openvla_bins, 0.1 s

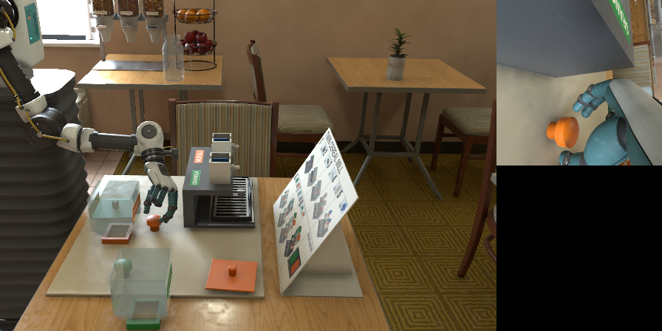R -255 133 1365, -33 94 1, 78 28 -56, 54, tips 15 12 124, 24 81 125, 7 81 125, -10 40 66, -21 39 59. Base. Camera 1516, 2 -91 -42

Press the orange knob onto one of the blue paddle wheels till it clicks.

127 131 129 128 128 128 143 128 128 128 128 128 128 128 128 128 128 128 128 128 128 128 128 128 128
